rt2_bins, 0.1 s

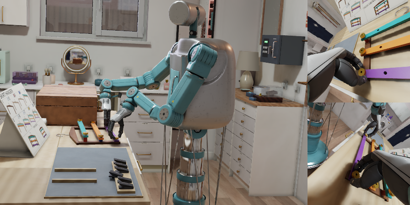R 425 -297 36, 0 0 -100, 7 100 0, 30, tips 15 24 125, 24 69 126, 7 69 126. L 395 20 39, 0 0 -100, -76 -64 0, 30, tips 15 -24 124, 23 -69 126, 7 -69 125. Base. Camera 559 2048 530, -16 -97 -15, -99 16 5

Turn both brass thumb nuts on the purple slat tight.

0 128 128 128 128 128 128 241 128 128 128 128 126 128 128 128 128 128 128 128 128 128 128 185 128 131 128 128 126 128 128 126 128 128 128 128
